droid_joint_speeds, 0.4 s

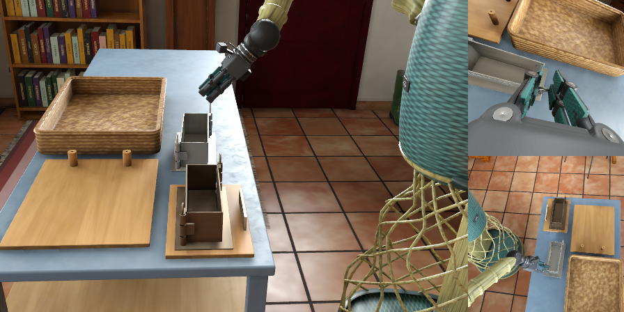R joints 127 41 37 129 43 49 100, 716 -166 965, 67 8 -74, 14 -99 3, 21. Torso joints 650. Camera 525 1208 1459, 7 -89 -45, -99 -10 4

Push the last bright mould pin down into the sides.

[-0.16, 0.00, 0.01, -0.02, -0.17, 0.04, 0.09, 1.00, 0.000]
